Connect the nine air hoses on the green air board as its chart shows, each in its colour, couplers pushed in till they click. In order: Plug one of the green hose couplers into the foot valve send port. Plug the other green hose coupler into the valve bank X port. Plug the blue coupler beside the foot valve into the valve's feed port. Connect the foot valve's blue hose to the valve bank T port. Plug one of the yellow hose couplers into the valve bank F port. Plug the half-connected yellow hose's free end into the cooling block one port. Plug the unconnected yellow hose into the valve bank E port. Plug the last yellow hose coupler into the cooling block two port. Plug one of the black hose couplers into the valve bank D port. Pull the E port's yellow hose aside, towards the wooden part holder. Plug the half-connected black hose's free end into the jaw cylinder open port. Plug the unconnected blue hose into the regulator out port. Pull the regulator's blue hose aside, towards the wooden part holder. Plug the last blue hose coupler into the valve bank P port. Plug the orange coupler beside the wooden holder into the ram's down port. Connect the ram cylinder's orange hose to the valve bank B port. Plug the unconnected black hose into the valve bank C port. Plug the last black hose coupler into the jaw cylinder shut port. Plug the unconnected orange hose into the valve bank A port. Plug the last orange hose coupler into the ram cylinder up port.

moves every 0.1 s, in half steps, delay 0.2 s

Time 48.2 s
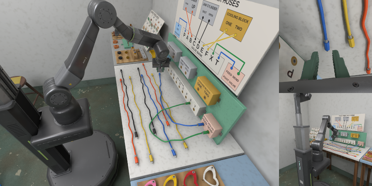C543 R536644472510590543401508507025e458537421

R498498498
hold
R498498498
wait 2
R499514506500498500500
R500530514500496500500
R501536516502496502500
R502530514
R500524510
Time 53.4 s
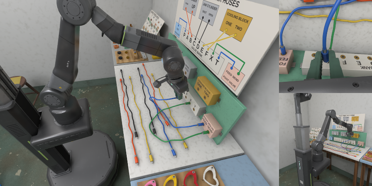C543 R550626377532594512465500594012e452525385

R543568497505518485500
R540546505502512488500
R535524508
R521508508501500496500
hold
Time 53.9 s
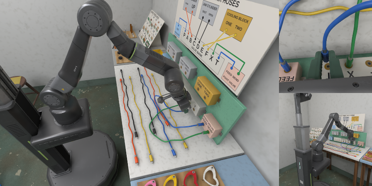C543 R561642375542590509479500598012e463533385

hold
hold
hold
hold
hold
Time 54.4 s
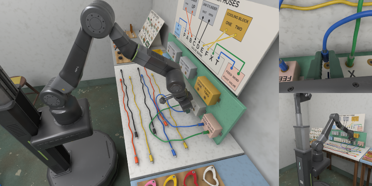C543 R562642376543590510478500598012e464533385

R497498504
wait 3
R500498502
R504498503
R508498503500502500500
R510498502
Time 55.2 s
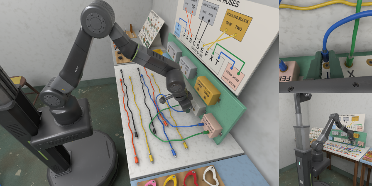C543 R562642376543590510478500598012e464533385

R510498502
R510496504
R510496504
R508498503
R508498503
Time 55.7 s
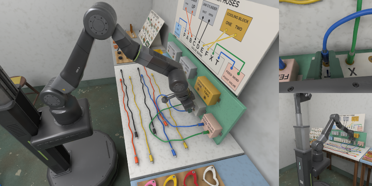C543 R565642377543590509479500598012e466535386

R510498504
R514498502
R516498503
R517498505500500498500
R521498506
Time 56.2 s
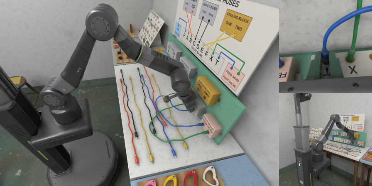C543 R567642377542590509479500598012e468536386

R523498506
R521496506
R525496506
R500498500501500496500
hold
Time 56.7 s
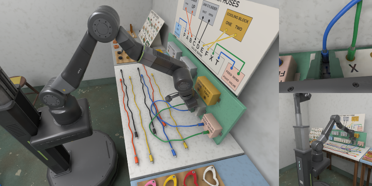C543 R568642378540591509479499598012e469538386

hold
hold
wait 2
R500496502499500496513
hold
hold
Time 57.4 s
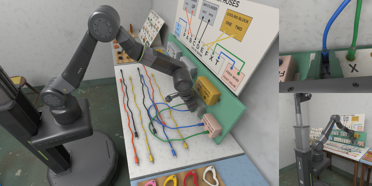C543 R569642378542590509479500598012e468537386

hold
hold
hold
R494486501500498500500
R486468500500494500500
R472454511500486500500
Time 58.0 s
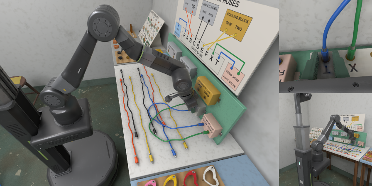C543 R569642378543590509479500598025e467536386

R460452532500476500500
R456460555500468500500
R455476571500464500500
R458490580500464500500
R459500584500464500500
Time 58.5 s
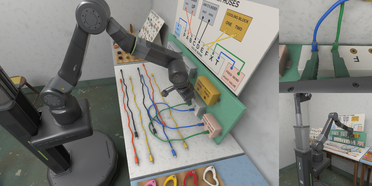C543 R560632386541590517460501592025e458528388

R460504586500464500500
R462508587500462500500
R465512585500462500500
R467514584500464500500
R467514582500464500500
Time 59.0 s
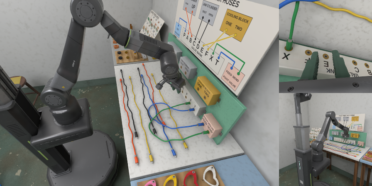C543 R550633409533590530431501572025e454527395

R470514580500464500500
R470514578500464500500
R468512578500462500500
R466510575500464500500
R467508573500464500500
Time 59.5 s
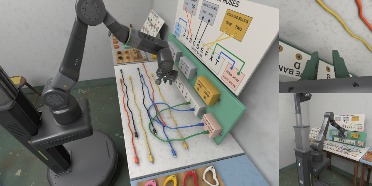C543 R542637431521590538411502545025e455528402

R464504575500464500500
R463502575500464500500
R461502574500464500500
R461504572500462500500
R462508568500464500500
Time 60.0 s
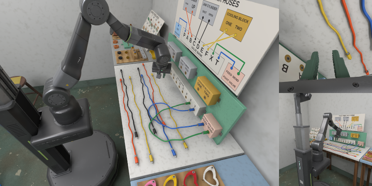C543 R532639451507590542401502512025e455530411

R465514563502468500500
R475520552502474500500
R484524536500482500500
R490520521500488500500
hold
